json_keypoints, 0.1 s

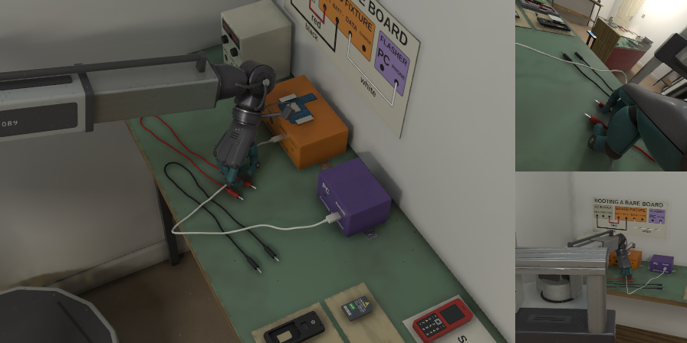R 611 -294 861, 4 -15 -99, -98 -21 -1, 7, tips 18 29 104, 18 66 105, 6 37 86, -8 31 78, -18 32 70. Camera -9 -1044 1994, 44 50 -75, 74 -67 -1
{"arm": {"points": [606.1, -276.2, 980.0, 624.6, -291.1, 861.6, 598.3, -296.7, 861.3], "thumb": [17.9, 29.4, 103.8], "index": [18.2, 66.0, 104.6], "middle": [6.4, 36.5, 86.4], "ring": [-8.4, 31.1, 78.5], "little": [-18.4, 32.3, 70.5]}}

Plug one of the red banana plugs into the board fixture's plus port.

{"arm": {"points": [606.5, -276.8, 967.0, 625.0, -291.9, 848.7, 598.5, -297.2, 848.3], "thumb": [17.8, 29.3, 103.8], "index": [18.2, 66.2, 104.7], "middle": [6.3, 36.9, 86.4], "ring": [-8.4, 31.1, 78.3], "little": [-18.2, 32.2, 71.1]}}
